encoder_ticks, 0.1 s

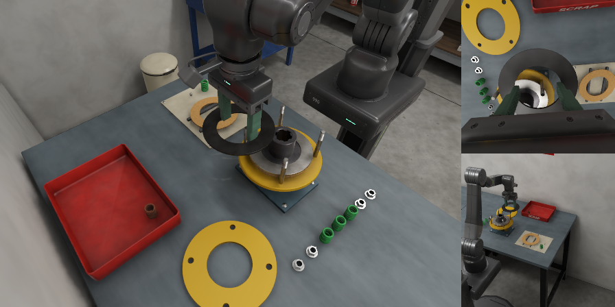R joints -8 33 78 0 69 8, 577 8 199, -1 0 -100, -1 -100 0, 65. Torso joints 493. Base. Camera 843 299 581, -41 -49 -77, -76 65 -1
1957,2428,2930,2051,2838,2142,65,493,0,0,2048

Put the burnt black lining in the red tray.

2002,2510,2818,2049,2867,2098,71,493,0,0,2048
